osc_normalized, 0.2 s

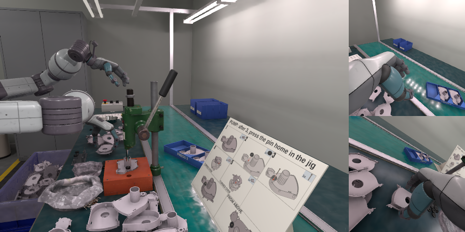R 680 264 806, 1 0 -100, 94 -33 1, 71, tips 22 12 153, 30 103 155, 7 103 155. L 777 336 1123, 50 -39 -78, -61 -79 0, 52, tips 22 -22 153, 34 -94 154, 9 -94 154. Base. Camera 724 -904 1231, 26 94 -23, 96 -27 1

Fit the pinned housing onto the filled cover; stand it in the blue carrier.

[0.000, 0.000, 0.000, 0.000, 0.000, 0.000, -0.22, -0.007, 0.009, 0.000, 0.000, 0.000, 0.000, 0.000, 0.000, 0.000, 0.000, 0.000, 0.000, 0.000, 0.000, 0.000, 0.26, 0.000, -0.007, 0.005, 0.000, 0.002, 0.005, 0.000, 0.006, 0.005, 0.000, 0.000, 0.000]
